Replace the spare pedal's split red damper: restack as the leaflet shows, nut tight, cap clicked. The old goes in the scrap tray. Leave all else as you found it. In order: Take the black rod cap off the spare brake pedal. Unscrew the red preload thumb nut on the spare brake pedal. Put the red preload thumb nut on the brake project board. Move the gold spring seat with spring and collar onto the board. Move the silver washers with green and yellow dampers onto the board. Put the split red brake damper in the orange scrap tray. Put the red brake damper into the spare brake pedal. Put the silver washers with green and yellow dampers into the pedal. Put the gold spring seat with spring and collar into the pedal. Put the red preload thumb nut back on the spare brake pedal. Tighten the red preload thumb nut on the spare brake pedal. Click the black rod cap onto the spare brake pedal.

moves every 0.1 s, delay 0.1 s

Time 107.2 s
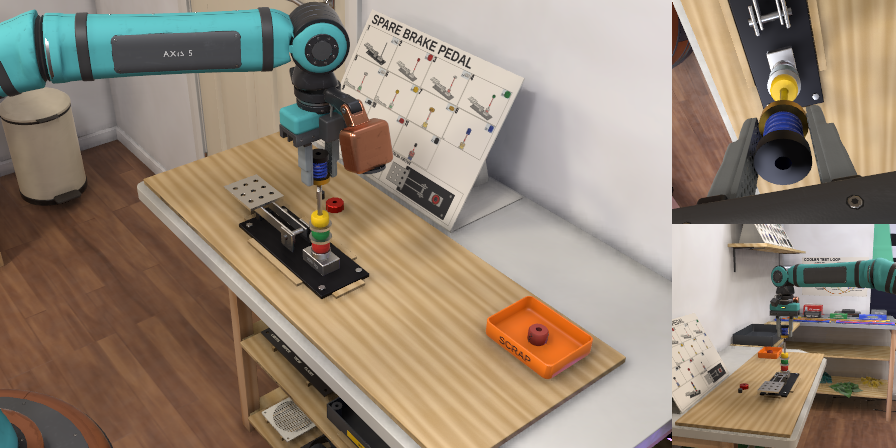C535 R492677533500600500581500558035

R499506499
R498506499
R498506499500500499500
R498506500
R499505500
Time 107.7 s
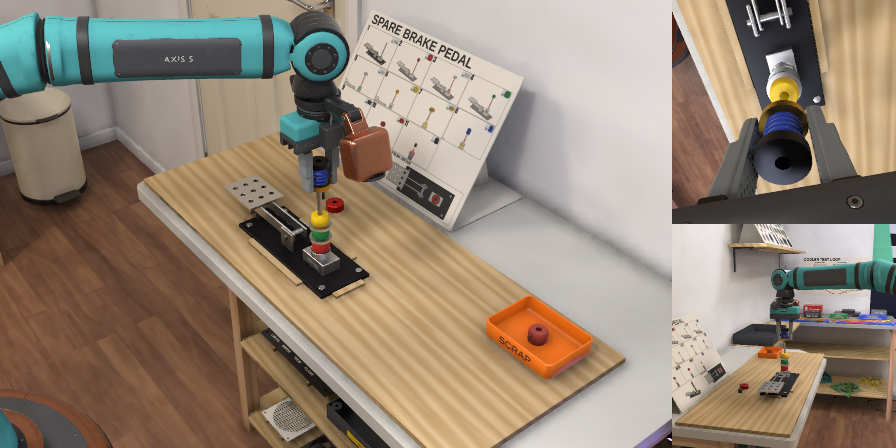C535 R492680533500600500581500558035

R499506500
R499506500
R499506500
R499506500
R498506499
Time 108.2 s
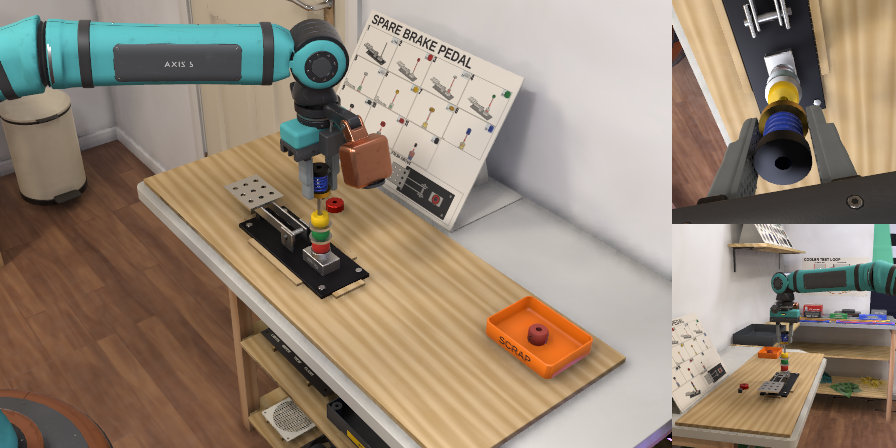C535 R492683533500600500581500558035

R498506499
R498506499
R499505500
R499506500
R499506500
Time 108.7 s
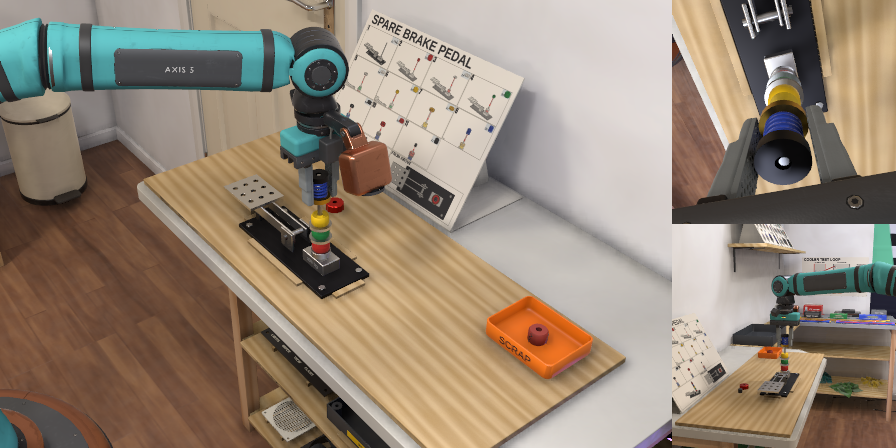C535 R492686533500600500581500558035

R499506500
R499506500
R499506500
R498506499
R498506499
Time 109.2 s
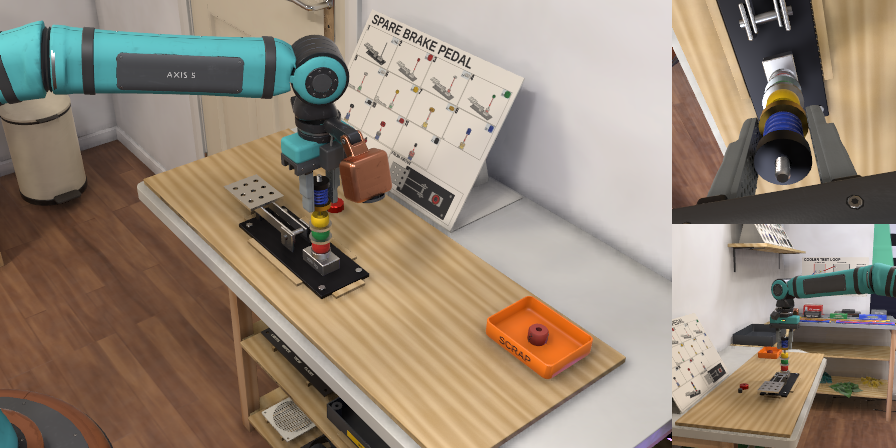C535 R492689533500600500581500558035

R498506499
R499506500
R499506500
R499505500
R499504500
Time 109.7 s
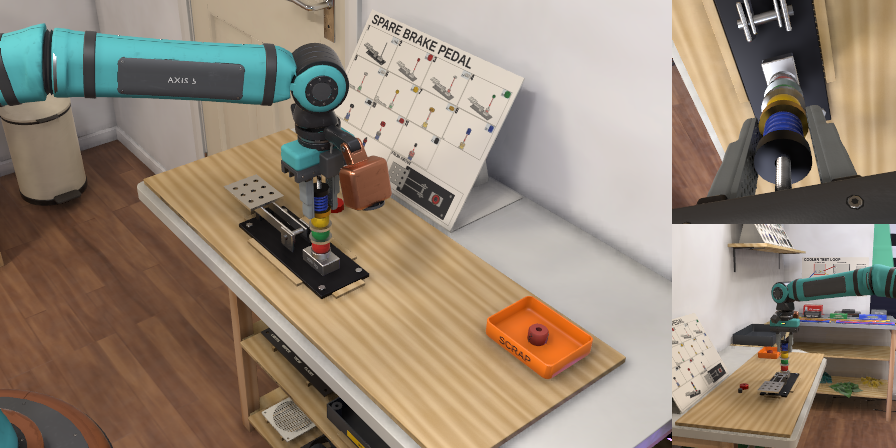C535 R492693533500600500581500558035

R499502500
R499501500
hold
hold
R499500500500500500516
hold
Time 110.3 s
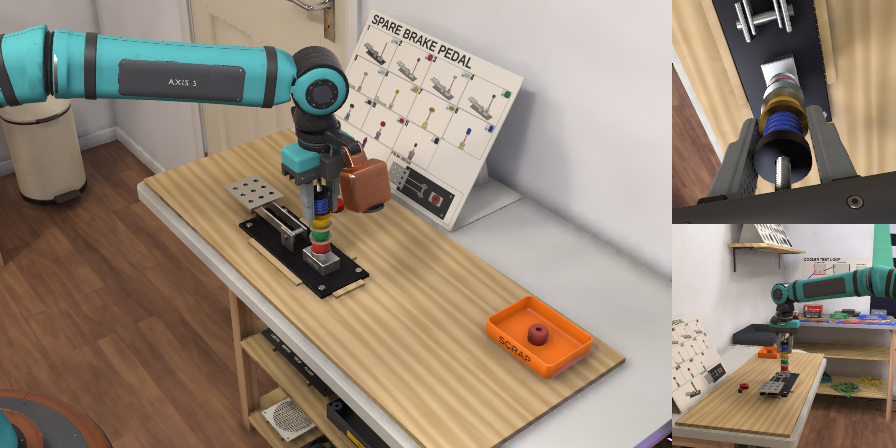C535 R492693533500600500581500558035

hold
hold
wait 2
R498493499
R498486499
R498474499
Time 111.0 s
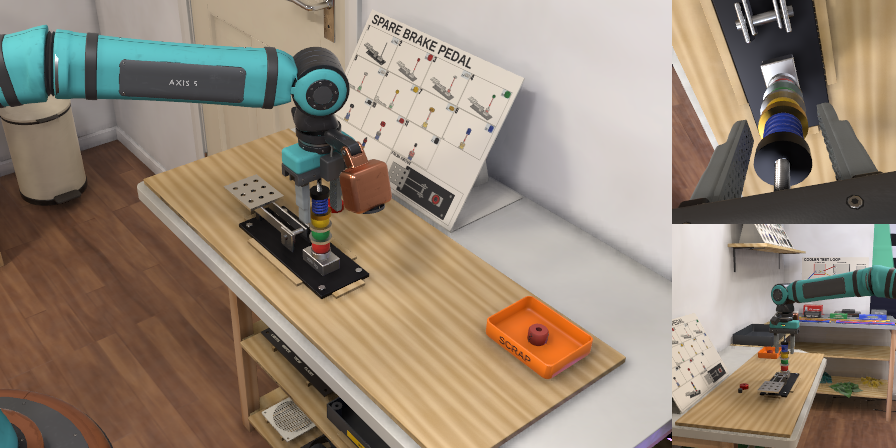C535 R492694533500600500581500558051

R499463500
R499453500
R499449501
R499450504
R499455510
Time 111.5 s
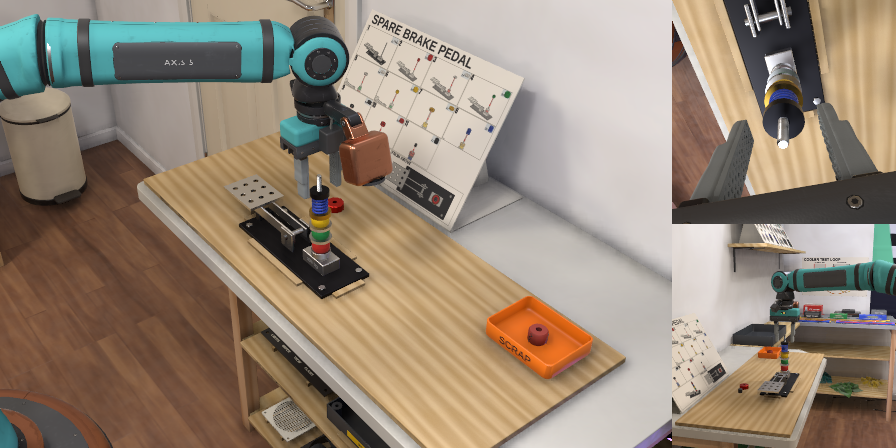C535 R492680533500600500581500558051

R501466523
R503477538
R505493552
R506506561
R505519563
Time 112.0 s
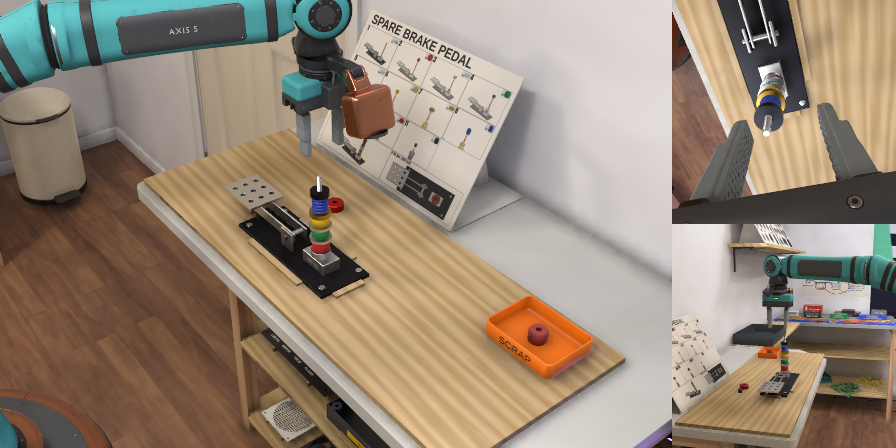C535 R493667543500600500581500558051

R505529562
R504539557
R504547551
R504554543
R503558536
